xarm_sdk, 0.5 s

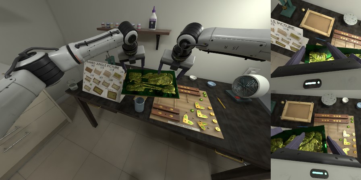R 644 -121 312, 52 -1 -85, -23 -96 -13, 100. L 683 93 314, 54 0 -84, 21 -97 14, 100. Base. Camera 154 11 593, 75 10 -65, 14 -99 0
right.set_servo_cartesian([643.9, -121.1, 311.7, -171.5, -30.5, -17.8])
right.set_gripper_position(665)
left.set_servo_cartesian([683.4, 93.1, 314.2, 170.7, -31.3, 17.1])
left.set_gripper_position(663)
base.move(0.0, 0.0, 0.0)

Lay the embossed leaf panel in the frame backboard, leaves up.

right.set_servo_cartesian([642.9, -104.3, 316.2, -168.4, -30.3, -18.2])
right.set_gripper_position(638)
left.set_servo_cartesian([678.7, 75.8, 316.0, 168.5, -30.3, 17.7])
left.set_gripper_position(637)
base.move(9.7, 0.0, 1.3)
